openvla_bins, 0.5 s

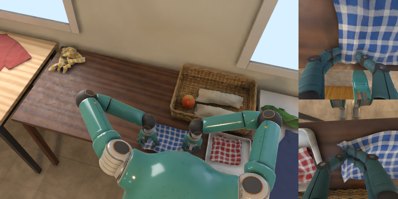R 213 262 1352, -1 59 81, -96 -22 15, 0, tips 0 -8 145, 12 5 146, -12 4 146. L -7 242 1392, -2 59 81, 96 24 -16, 36, tips 0 27 146, 12 -26 147, -12 -26 146. Base. Camera 2050, 2 -58 -81

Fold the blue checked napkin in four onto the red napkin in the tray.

128 128 128 128 128 128 0 128 128 128 128 128 128 128 128 128 131 125 118 128 128 128 73 128 128 128 128 128 128 128 128 128 128 128 128
